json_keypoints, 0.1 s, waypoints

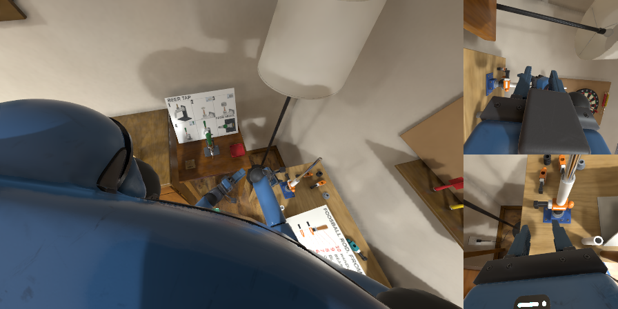R 478 -79 166, 48 -46 -75, -66 -75 3, 45. L 407 108 209, 89 -44 12, -11 5 99, 38. Base. Camera 83 29 996, 45 20 -87, 41 -91 0
{"right": {"points": [419.6, -24.1, 255.4, 499.2, -54.6, 164.9, 456.0, -103.5, 166.9]}, "left": {"points": [299.8, 160.3, 194.0, 403.3, 109.1, 237.6, 409.8, 106.1, 180.3]}, "base": [0.0, 0.0, 0.000]}

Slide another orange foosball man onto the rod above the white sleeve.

{"right": {"points": [422.1, -26.2, 253.3, 502.2, -56.3, 163.0, 459.3, -105.5, 165.0]}, "left": {"points": [303.6, 159.2, 192.4, 407.3, 107.9, 235.4, 413.6, 105.0, 178.1]}, "base": [40.2, -11.4, 0.018]}
